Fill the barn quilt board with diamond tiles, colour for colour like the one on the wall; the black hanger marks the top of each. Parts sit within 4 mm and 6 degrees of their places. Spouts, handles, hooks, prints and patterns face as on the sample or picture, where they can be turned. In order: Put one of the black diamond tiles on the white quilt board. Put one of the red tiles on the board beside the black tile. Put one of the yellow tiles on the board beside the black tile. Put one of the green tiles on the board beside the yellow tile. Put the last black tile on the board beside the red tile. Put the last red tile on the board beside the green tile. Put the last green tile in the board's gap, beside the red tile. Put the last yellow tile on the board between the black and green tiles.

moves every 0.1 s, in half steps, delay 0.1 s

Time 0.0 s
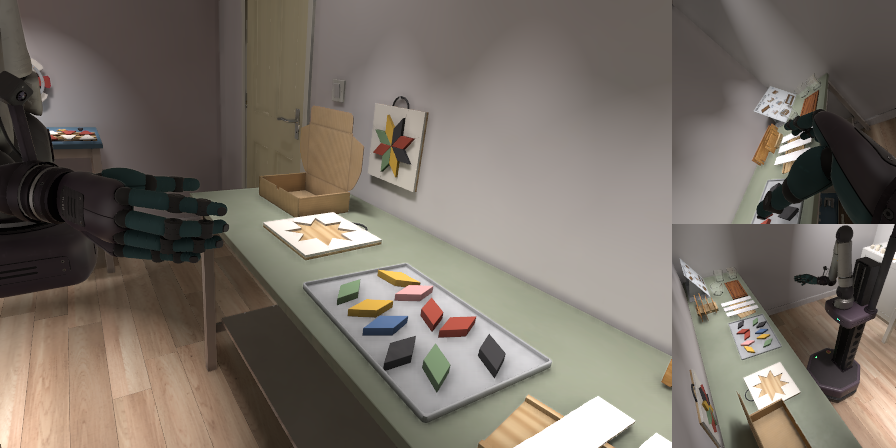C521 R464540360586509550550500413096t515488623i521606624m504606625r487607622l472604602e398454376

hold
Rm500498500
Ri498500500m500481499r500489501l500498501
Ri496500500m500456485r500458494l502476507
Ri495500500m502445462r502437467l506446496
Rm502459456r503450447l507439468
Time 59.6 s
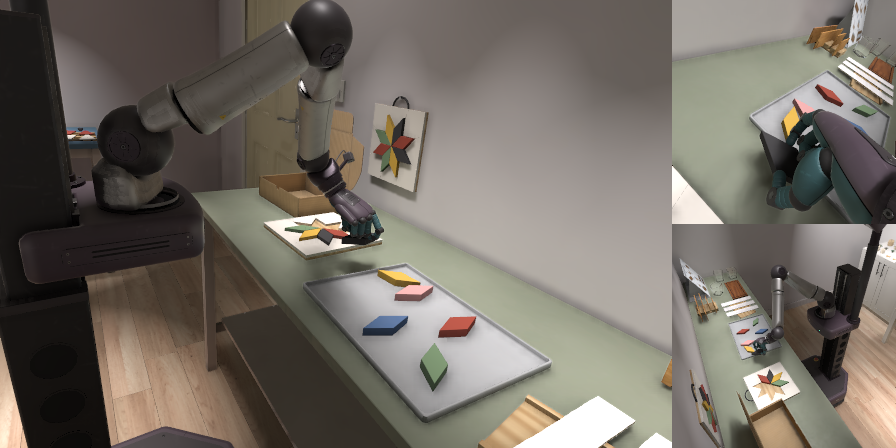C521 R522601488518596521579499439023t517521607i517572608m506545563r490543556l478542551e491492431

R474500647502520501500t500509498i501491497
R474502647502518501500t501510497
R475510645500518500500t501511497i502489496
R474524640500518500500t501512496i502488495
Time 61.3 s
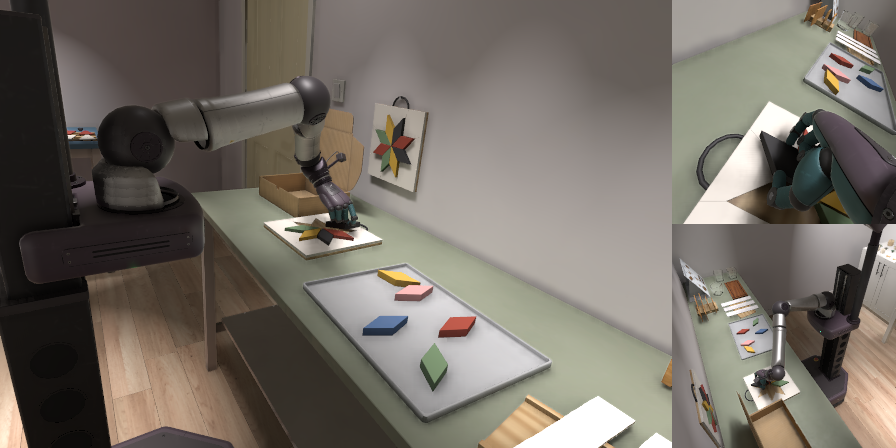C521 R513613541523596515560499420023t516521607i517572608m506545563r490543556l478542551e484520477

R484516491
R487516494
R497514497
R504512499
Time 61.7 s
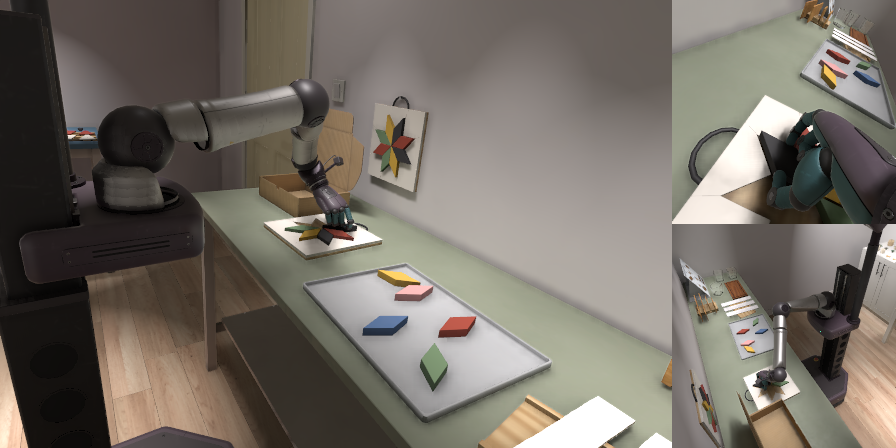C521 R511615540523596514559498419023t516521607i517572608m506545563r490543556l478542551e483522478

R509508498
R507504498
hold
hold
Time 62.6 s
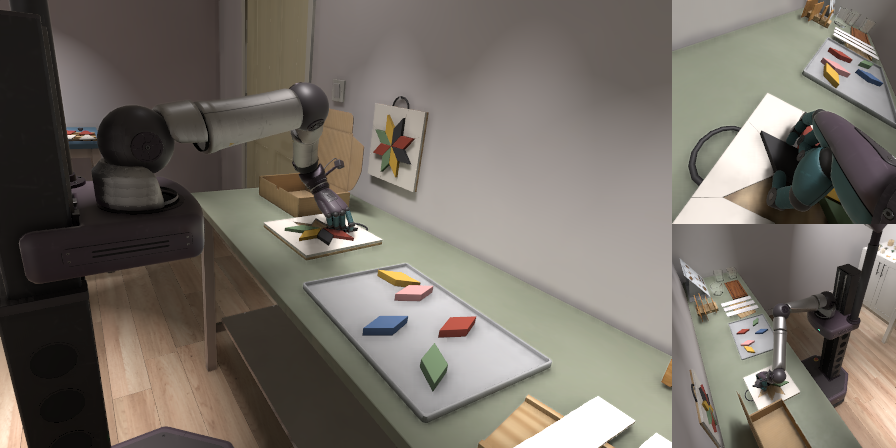C521 R512617540523596514559498419024t516520607i517573608m506545563r490543556l478542551e483524478

R503450490499504502500t498494502i499507501m500499505r500498504l501498502e507476483
R513422468500506500500t500496501i499504501m500498507r500499504l501497503
R527410441500510500500t501499500m500498507r500498507l500498505
R545422411502512501500m500500506l500499504
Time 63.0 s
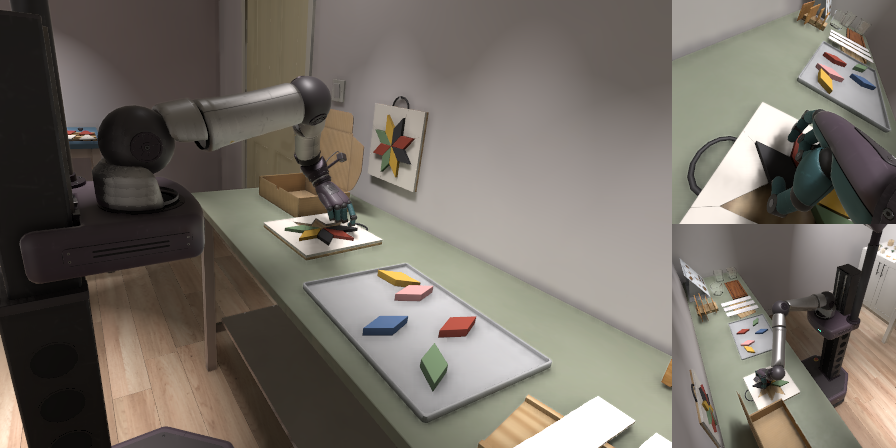C521 R513610538523596514557498418033t515514608i516579608m506543568r490541559l479539553e484520476

R556444387502514501500m500500505r500500504
R562470372500516500500r500500502l501500502
R564486366500516500500r500500502
R564494365500516500500r500500502l501500502
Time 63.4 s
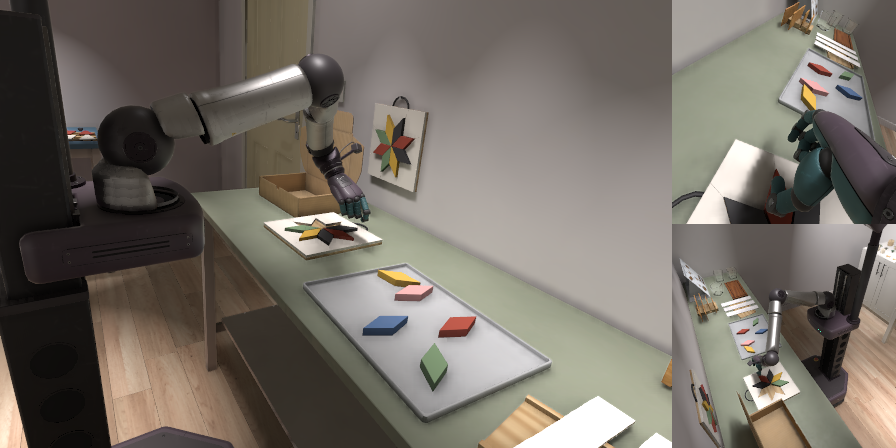C521 R522601521524596512550499414032t516514608i516579609m506543574r490541564l479539557e490510462

R564496365500514500500l500500502e528474402
R564498365500514500500r500500501
R564498365500514500500
R566500365500516500500
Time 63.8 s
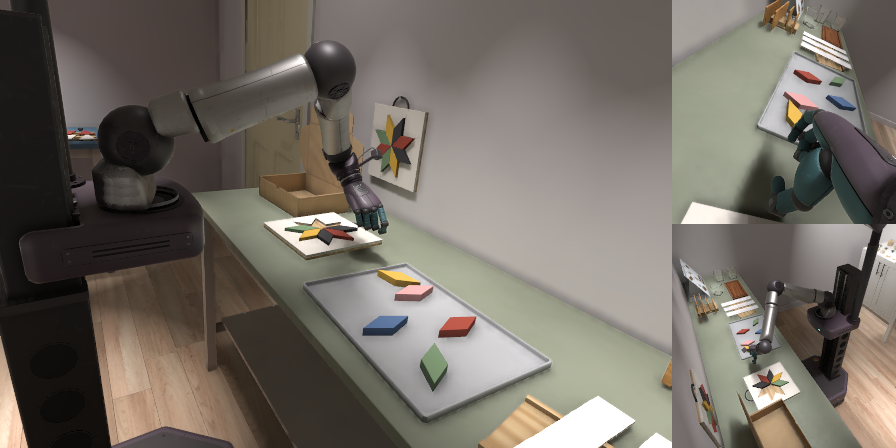C521 R531601502525596511544499410032t516514608i516579609m506543574r490541566l479539559e494504447

R566498365500516500500
R564500365500516500500
R564498365500514500500
R564498365500514500500e499492416
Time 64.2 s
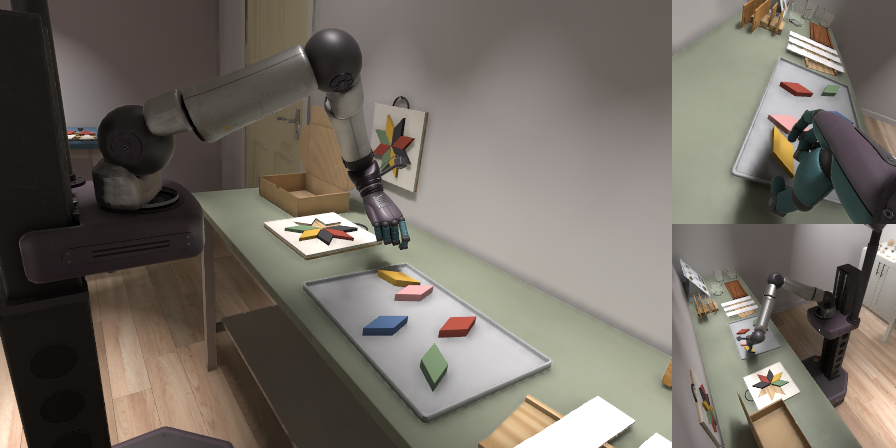C521 R542601480525596509536499407032t516514608i516579609m506543574r490541566l478539560e496501432

R564498365500514500500e499496418
R566498365500516500500e498500422
R566498365501516498500
R566502365501514498500
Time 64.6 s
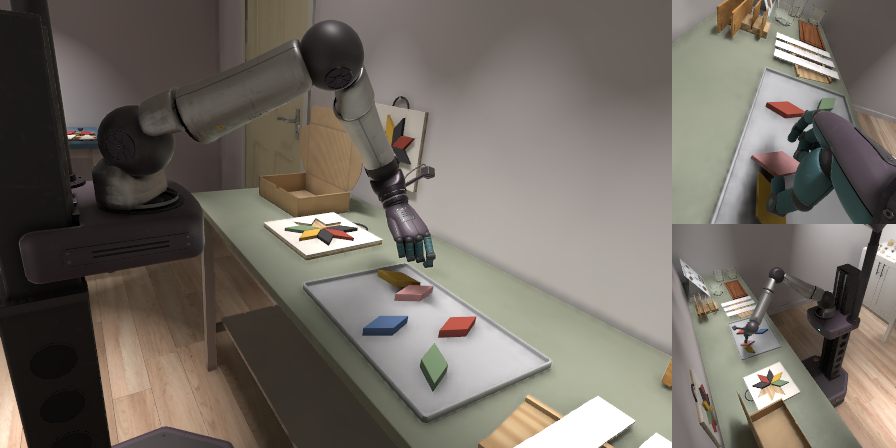C521 R554601456526596507527499404032t516514608i516579609m506543574r490540566l478539560e495499419

R564508367501514498500
R563518370500514500500
R559530377500514500500
R545542403500514500500
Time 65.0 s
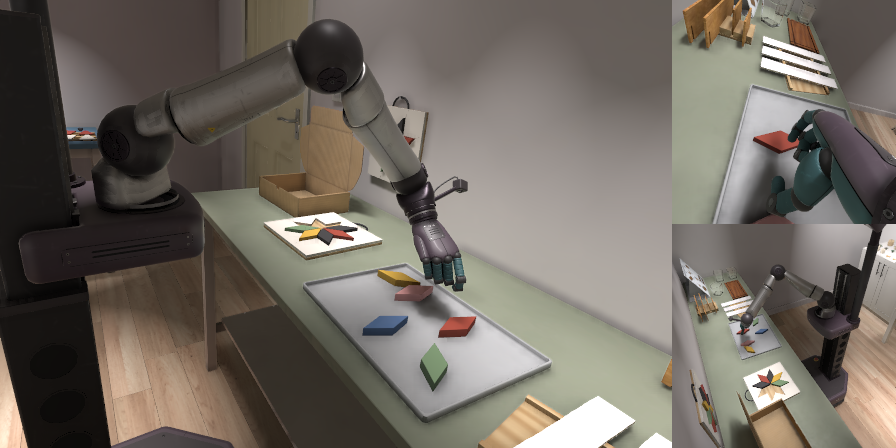C521 R564602437527596505521499402032t516514608i516579609m506543574r490540566l478539560e495500408

R531544430499512498500
R516534461
hold
R502506494500502500500
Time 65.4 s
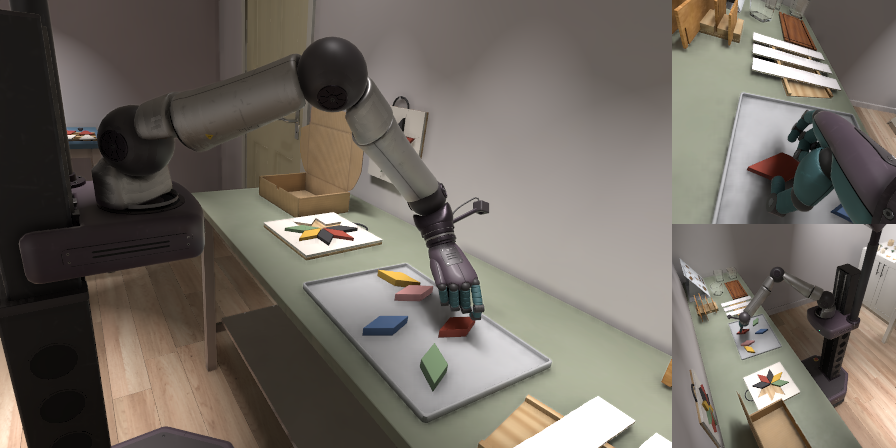C521 R570609423527596503514499401032t516514608i516579609m506543574r490541566l478539560e496506404

hold
hold
hold
R494508500
R490520499
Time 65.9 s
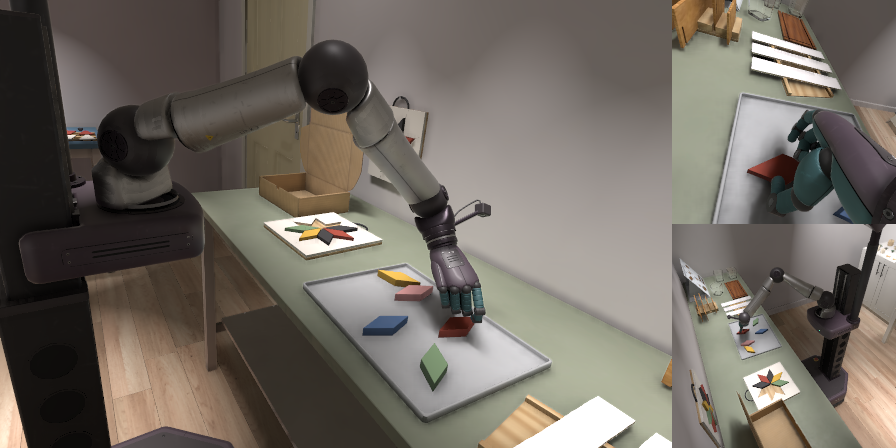C521 R571610423527596503513499401032t516514608i516579609m506543574r490541566l478539560e497507404

R488534499
R488540499501502498500e509528498
R492538500
R494530498
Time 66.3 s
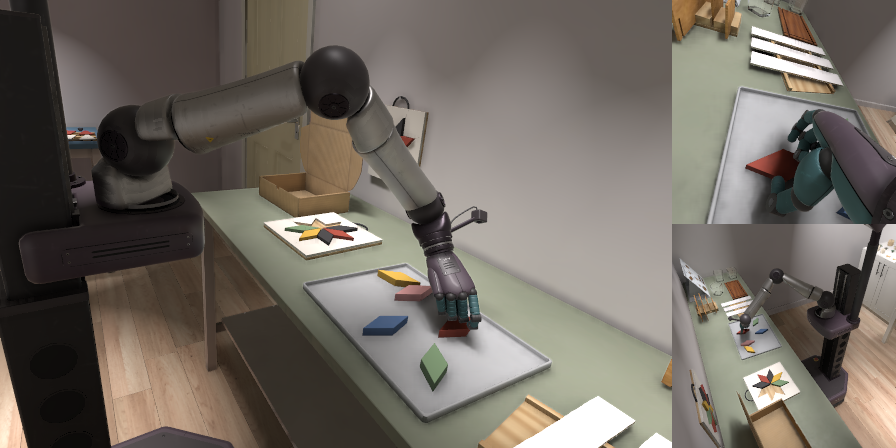C521 R569614423527596503513499401032t516514608i516579609m506543574r490541566l478539560e498509404

R496518499500500500500
hold
hold
Rt501504499i501495499
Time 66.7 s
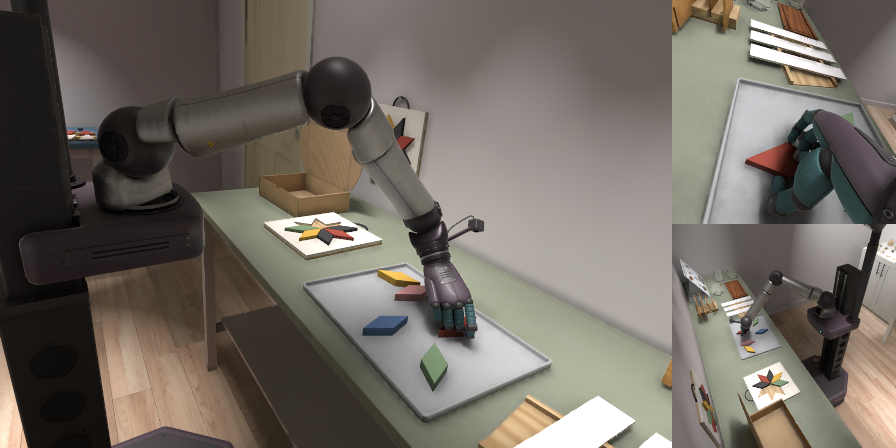C521 R569618423528596503512499401032t516514608i516579609m506543574r490541566l478539560e498512404

Rt501505499
hold
Rt500504499i500495500
Rt500504500i500495500
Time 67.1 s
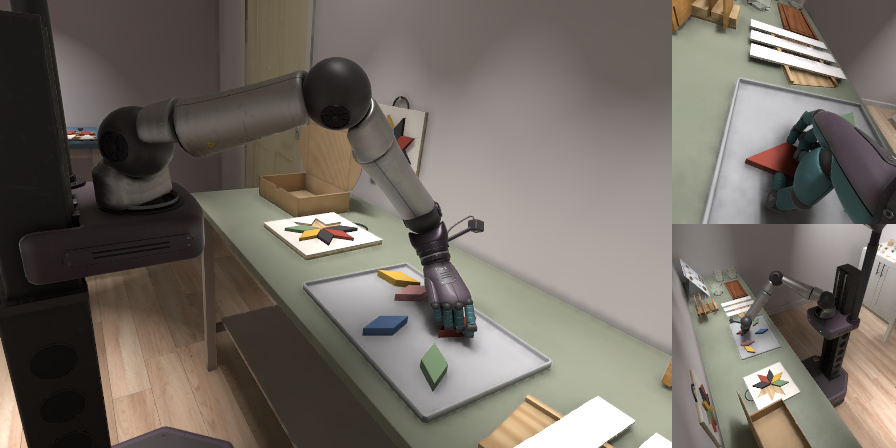C521 R569618423527596503512499401025t516519607i516575608m506543574r490541566l478539560e498512404

Rt500499500i500499500
Rt500503499i500496498m500500499r500500499l500500499
Rt500508498i501492497m500500497r500500497l501500497
R498494499t501511497i502490496
R498474501500496500500m500500497r500500497l501501497
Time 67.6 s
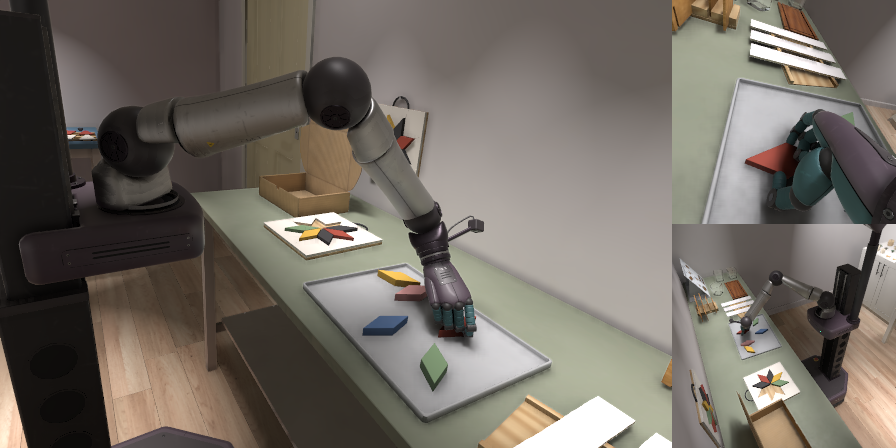C521 R569618423527596503512499401023t516520607i517572607m506543573r490541565l479539558e498512404

R494448505500492500500t501512497i502489496m500500497r500500497l501501497
R483422522500480500500m500500497
R466408546500466500500m500500497r500500497l500500498
R445418576500456500500m500500497l500500498
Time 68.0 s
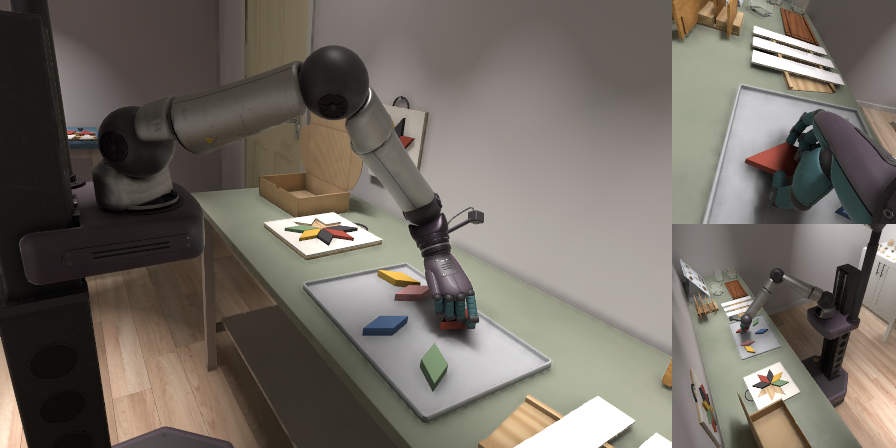C521 R568612424527596504516499401022t517520607i517572607m506543569r490540561l479540555e496507403

R428440596500452500500m500500497r500501497l500500498
R420466610500450500500e477450516
R417484615500448500500m500501497r500501498l500501499e486466521
R415494619500448500500e493476525
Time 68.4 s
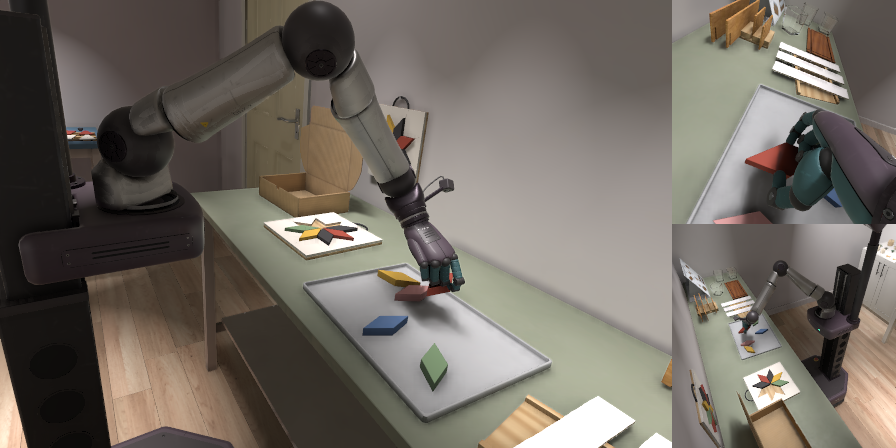C521 R559601437525596511541499409022t516520607i517572607m506543565r490541558l479540552e491495404

R413498619500448500500
R413498620500448500500m500501499r499501499l500501499
R413498619500448500500
R415498619500448500500e501492540
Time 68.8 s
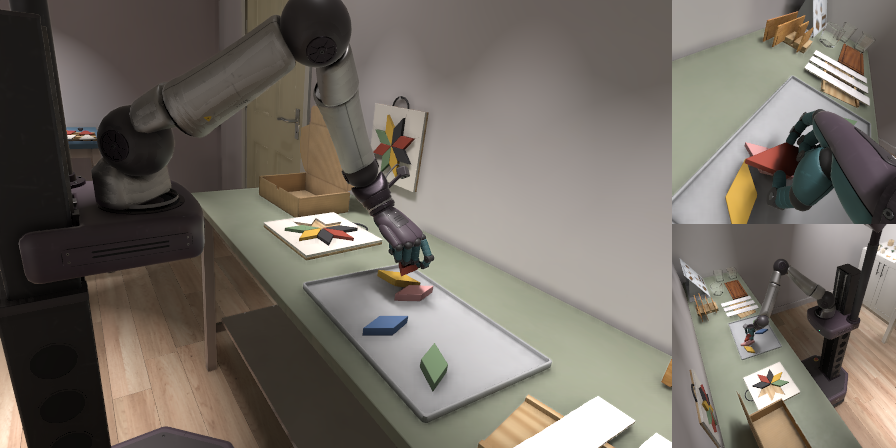C521 R545601457521596517565499424023t516520607i517572607m506545563r490542557l478541552e489491409

R415500619502448501500e503496540
R416500617502448501500e505502541
R414498617502448501500e506504545
R413498619500448500500e506506550
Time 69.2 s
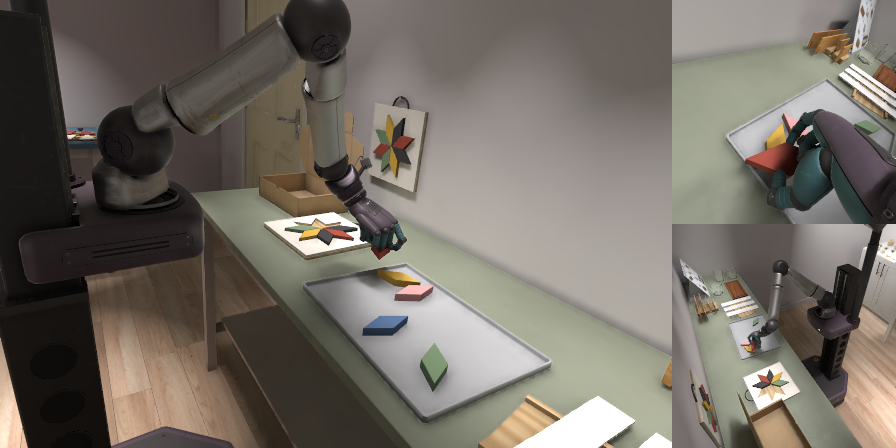C521 R533601474516596522582499443023t516520607i517572607m506545563r490542556l478542551e490490416

R415498619500448500500e507510554
R415500619500450500500e508512559
R415498619502450501500e506512560
R415498619502448501500e505514562
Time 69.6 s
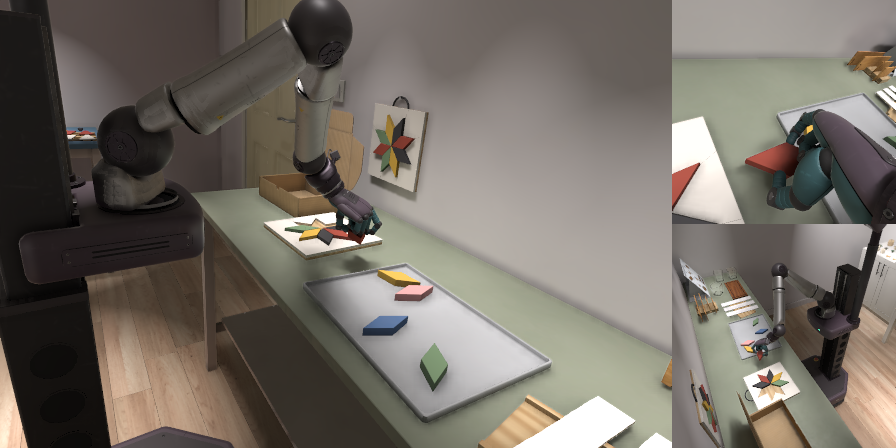C521 R519601494509596526595499469023t516520607i517572607m506545563r490542556l478542551e491491424

R415498619502448501500e503516561
R415498619500448500500e502518565
R415500619500448500500e499522566
R415504619500448500500e499524568
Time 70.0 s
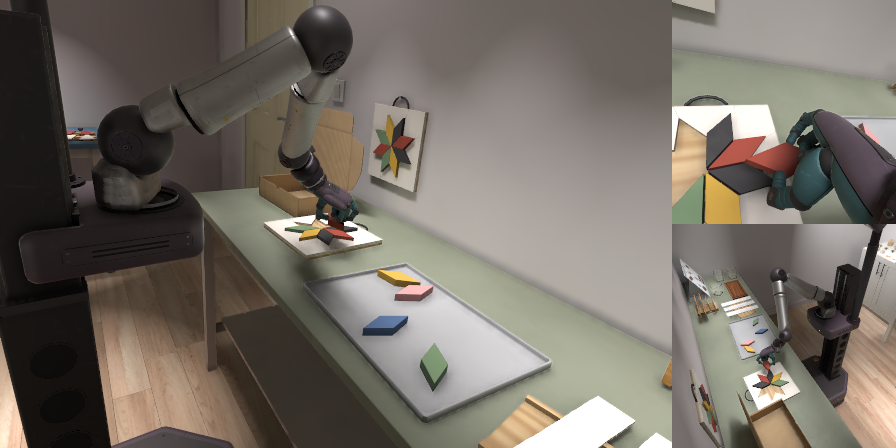C521 R506601513501596527600499497023t516520607i517572607m506545563r490542556l478542551e491493435

R418510618502448501500e498530572
R421524614502448501500e502542573
R426538605502450501500e504552572
R441550581500454500500e509558557
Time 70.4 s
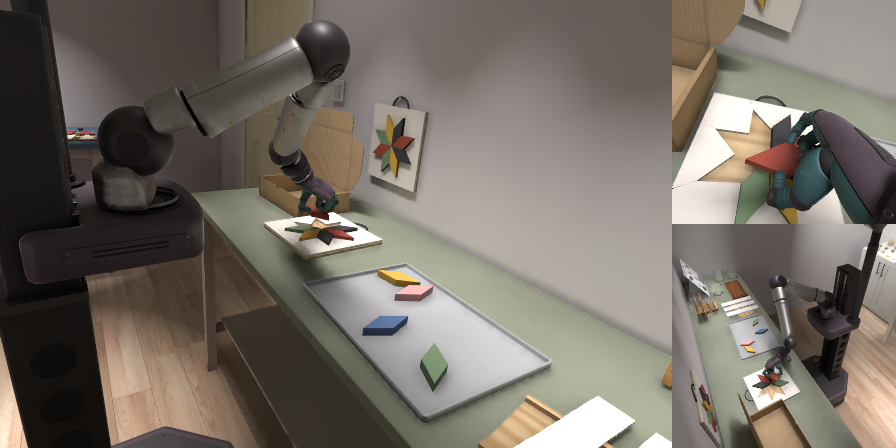C521 R491603535493596526596499529023t516520607i517572607m506545563r490542556l478542551e491498446

R459554555500462500500e512554537
R480540527502474501500e509538519
R491522510e506520508
Re501508502
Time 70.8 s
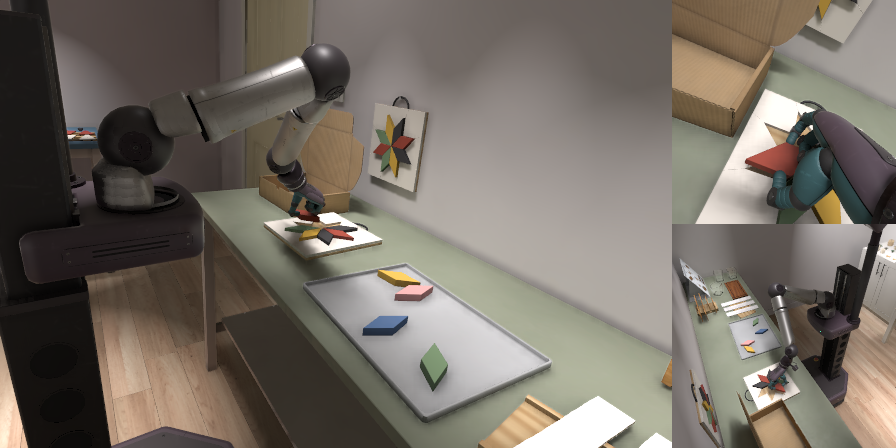C521 R482611546487596524587500550023t516520607i517572607m506545563r490542556l478542551e492506454

hold
hold
hold
hold
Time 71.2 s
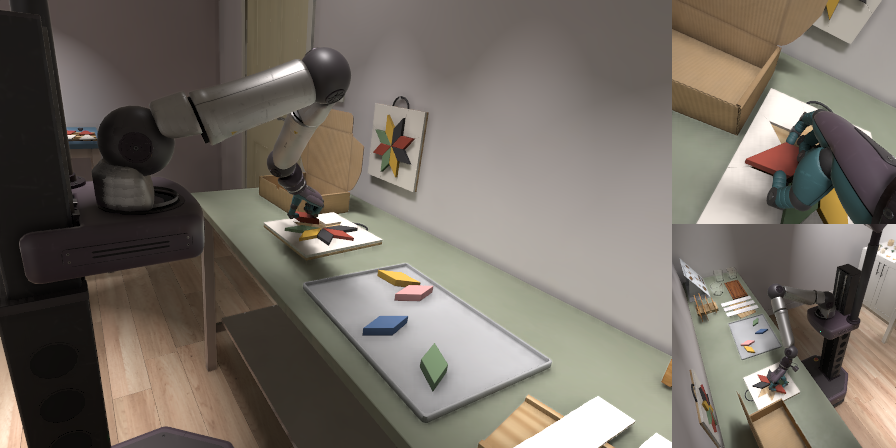C521 R482612547486596524585500552023t516520607i517572607m506545563r490542556l478542551e493507454

hold
R502496494
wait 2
Rt502512496r500501499
hold
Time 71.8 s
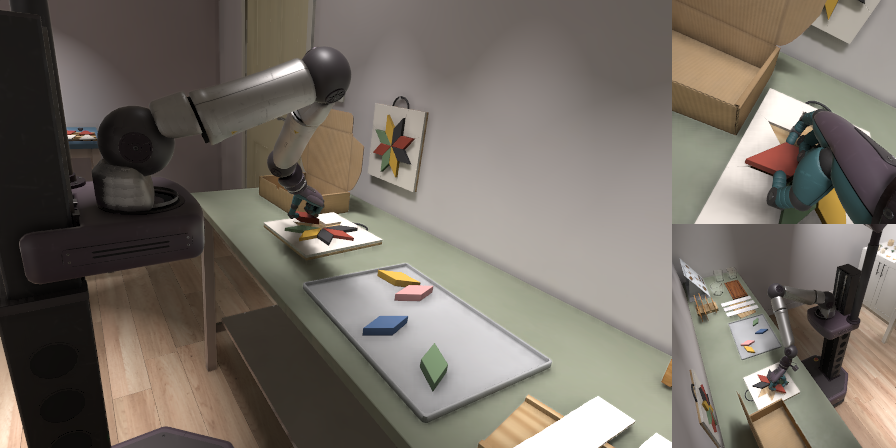C521 R482612546486596524585500552023t516520607i517572607m506545563r490542556l478542551e493507454

hold
R503508497498500499500
R508516494498500501500
R513520491
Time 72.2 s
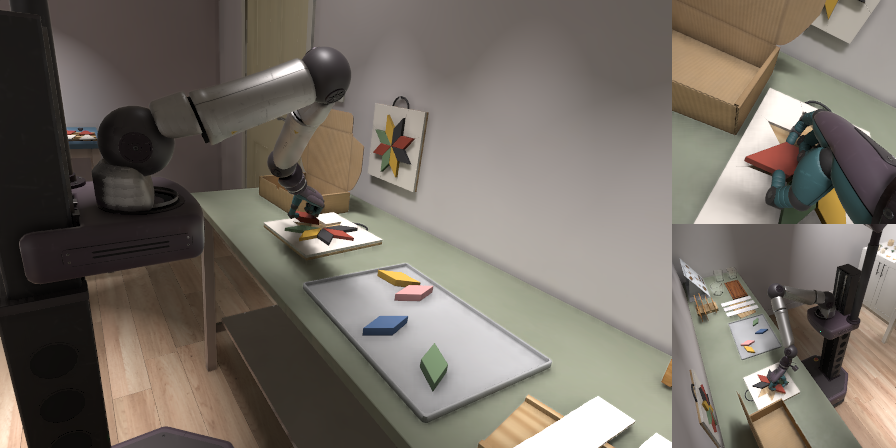C521 R482612546486596524585500552023t518521607i517572607m506545563r490543556l478542551e493507454

R516518488
R512516489
R506516493
R499514498
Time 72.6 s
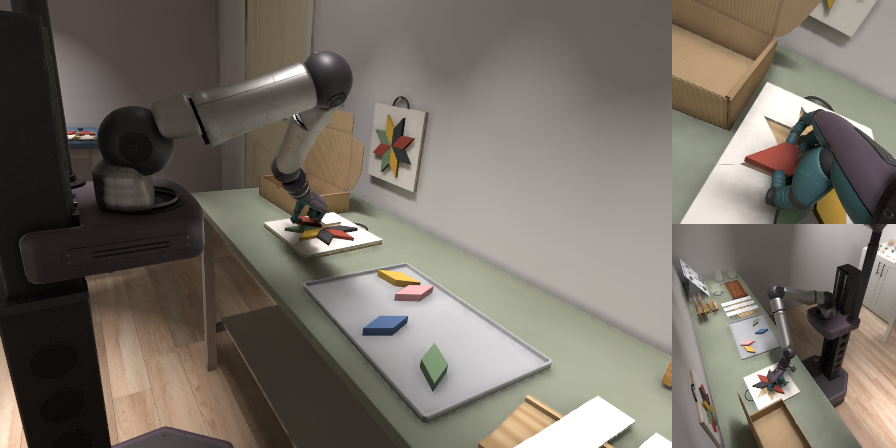C521 R485615545485596523585501552023t518521607i517572607m506545563r490543556l478542551e494509453

R493512502
hold
hold
hold
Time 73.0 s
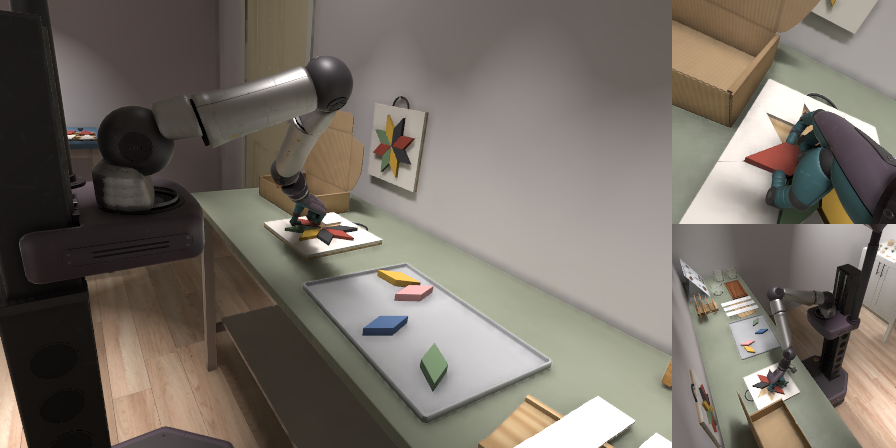C521 R484617545485596523585501552023t518521607i517572607m506545563r490543556l478542551e494510454

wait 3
R498500499t500506499i501494499
Rt499500500i500499500
Rt500498500i500502500
R499494498t499496500i499504500
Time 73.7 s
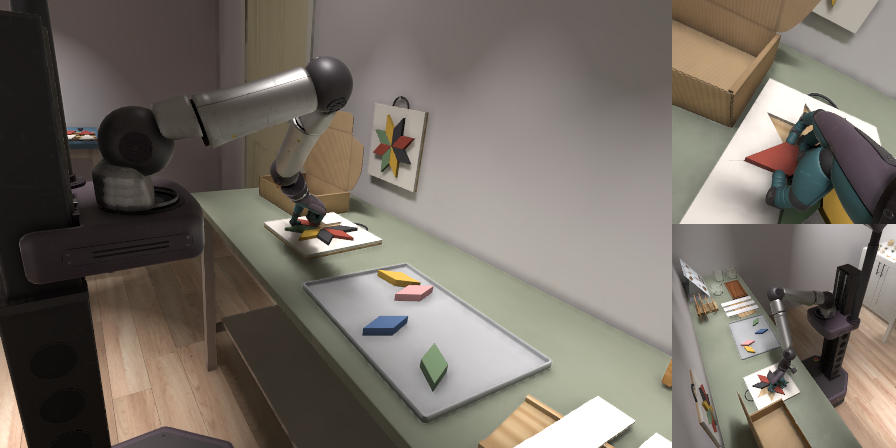C521 R484618546485596523585501552024t517520607i517573608m506545563r490543556l478542551e494511455

R499474496500502500500t498494502i499506501m500499503r500499502l500499501e498484491
R503448490500506500500t499495501i499505501m500499506r500497503l501497503e492462483
R511424468500512500500t499498501r500499505l501498505e488438461
R524410438500518500500m500500506r500499504e484420439
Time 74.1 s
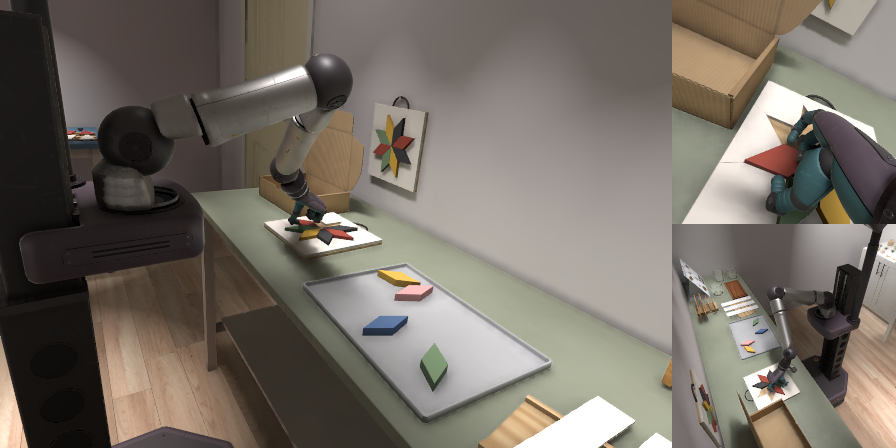C521 R484615545485596523586501551032t516514608i516579609m506544566r490542558l478540552e494509454

R538424405500524500500m500500506e489422418
R549444383500526500500r500500502l500501503e490432405
R554472370500528500500r500500502e496452401
R556486364500528500500r500500502l500500503e496464399
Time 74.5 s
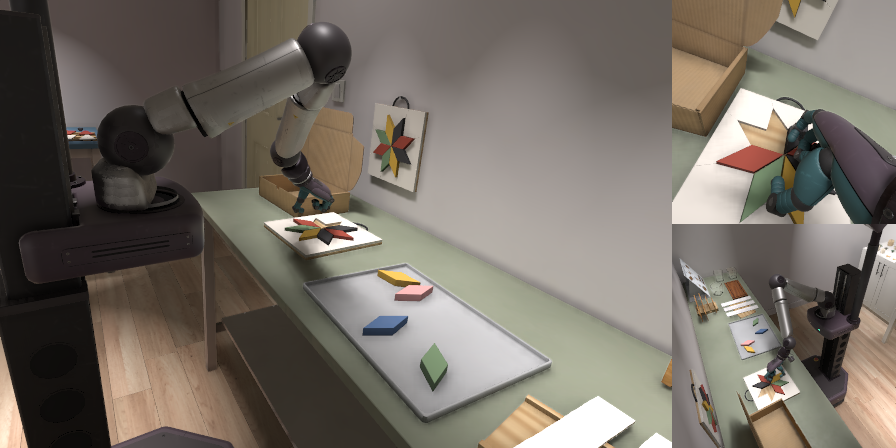C521 R489602533488596525591501541032t516514608i516580609m506544573r490541562l479539556e492497442

R557494362500528500500r500500502e494472398
R557498360500528500500r500500502e490474399
R555500360500528500500r500500502e485476402
R555500360500528500500e478474402
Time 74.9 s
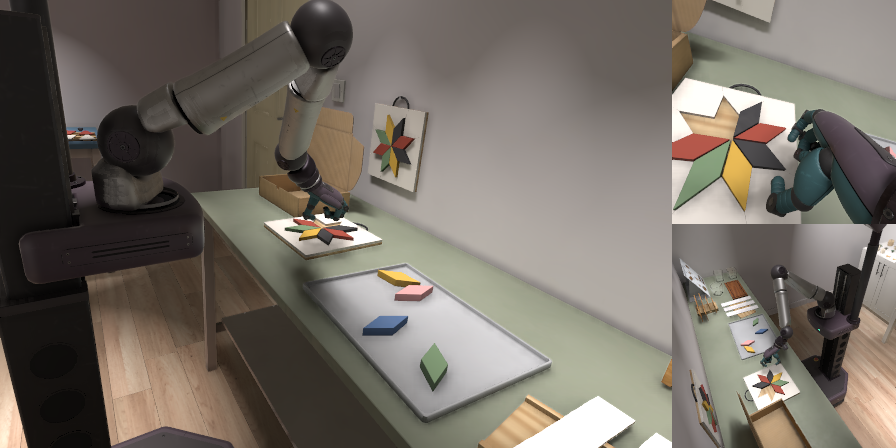C521 R497601514492596526596501528032t516514608i516580609m506544574r490541564l478539559e491491426

R555500360500528500500m500500501e474478403
R557500360498528499500e471480406
R557500362498528499500e466482409
R557498362500528500500e461482414
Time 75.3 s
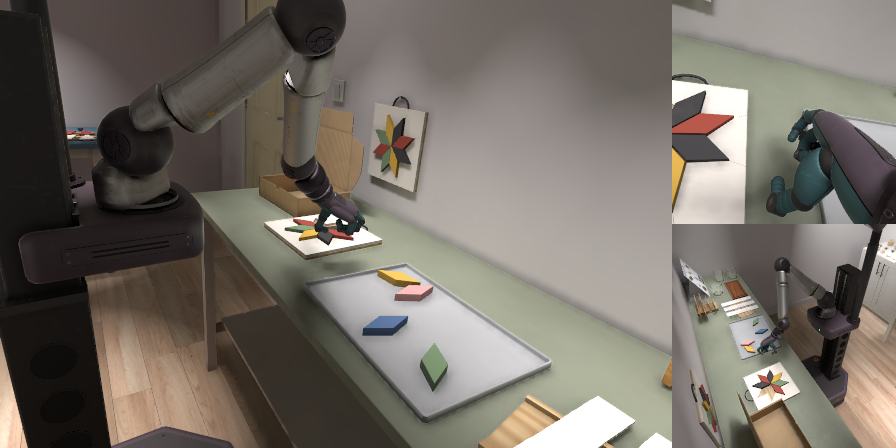C521 R508601489497596528599501511032t516514608i516580609m506544574r490541566l478539559e487487410

R557498362501528498500e458484417
R557498362501530498500e456484423
R557500362501530498500e456486429
R557498362498528499500e454488435
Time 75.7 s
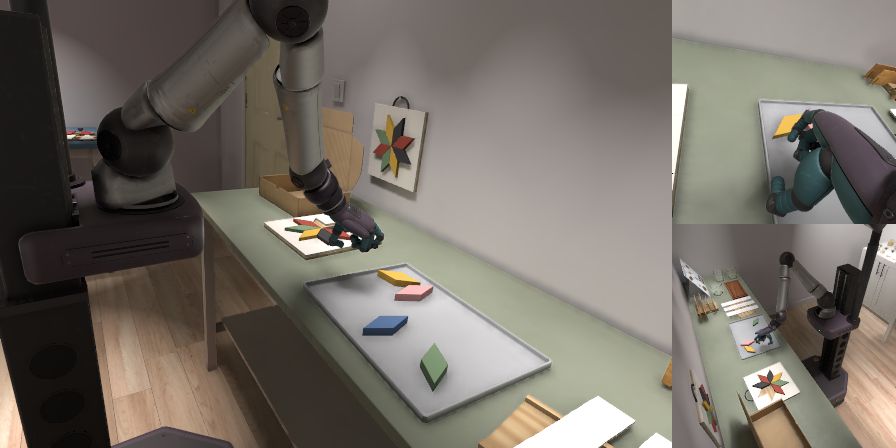C521 R517601470501596528600500497032t516514608i516580609m506544574r490541566l478539559e480485396

R557500362498528499500
R557498362500528500500
R555498362500528500500
R557498362500528500500e462494458
